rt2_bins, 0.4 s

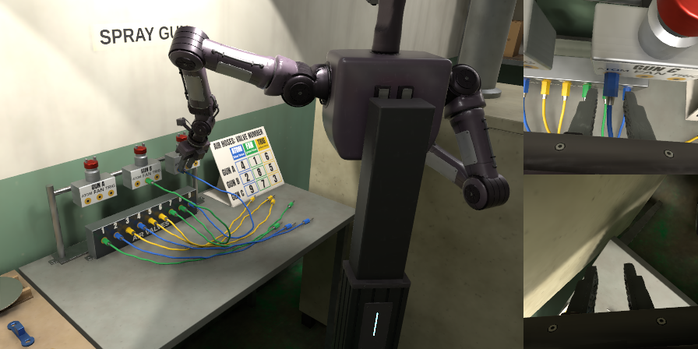R 355 -172 214, 45 6 -89, -89 11 -44, 28. L 366 570 241, 35 35 -87, 71 -71 0, 28. Base. Camera -1105 417 846, 91 -8 -40, -7 -100 3

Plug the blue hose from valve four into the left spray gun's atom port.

0 128 128 128 128 128 128 189 111 81 162 129 128 109 189 128 128 128
